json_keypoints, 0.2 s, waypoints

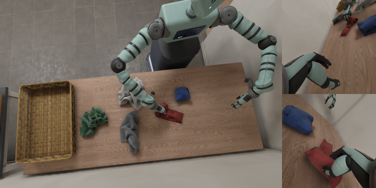R 548 -265 37, 8 9 -99, 67 74 12, 9, tips 13 29 104, 17 51 105, 3 51 105. L 608 226 151, 0 0 -100, -64 77 0, 46, tips 13 -10 105, 18 -69 106, 3 -69 106. Base. Camera 620 -420 1186, -19 3 -98, 22 98 -1
{"right": {"points": [538.3, -275.8, 156.6, 538.7, -275.7, 35.7, 558.2, -254.2, 39.3], "thumb": [12.9, 29.1, 104.0], "index": [17.4, 50.8, 105.4], "middle": [3.3, 50.9, 104.9]}, "left": {"points": [608.4, 225.7, 270.5, 587.4, 250.9, 150.6, 629.5, 200.6, 150.5], "thumb": [12.8, -10.4, 104.7], "index": [17.9, -68.5, 105.6], "middle": [3.4, -68.7, 105.5]}, "base": [0.0, 0.0, 0.000]}

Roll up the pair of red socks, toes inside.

{"right": {"points": [550.5, -262.1, 161.4, 543.8, -270.3, 41.4, 557.1, -255.4, 41.3], "thumb": [13.3, 38.8, 100.8], "index": [17.1, 44.1, 103.3], "middle": [3.4, 47.4, 103.5]}, "left": {"points": [607.8, 227.0, 270.8, 586.6, 251.6, 150.7, 628.9, 201.1, 151.0], "thumb": [12.6, -10.0, 104.2], "index": [17.8, -68.7, 105.6], "middle": [3.4, -68.8, 105.5]}, "base": [-0.1, 0.0, 0.000]}
